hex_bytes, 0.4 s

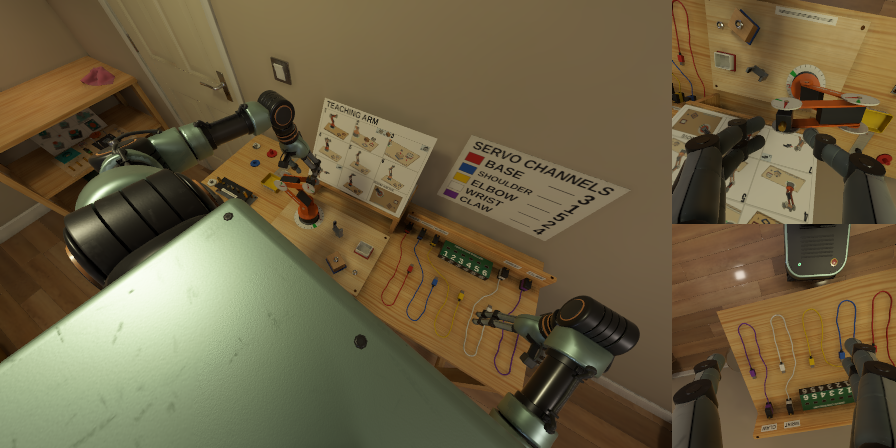R 431 657 57, 0 100 0, -75 0 66, 126, tips 0 -75 146, 12 74 147, -12 74 147. L -100 578 547, 20 98 7, -90 16 40, 41, tips 0 30 145, 12 -29 147, -12 -29 146. Base. Camera 879, 0 86 51, 100 0 0

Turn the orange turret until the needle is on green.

8008008008008008000008008008008008008008008008007FF7F99497867EC7ACAB6800800800800800800800800800800800800
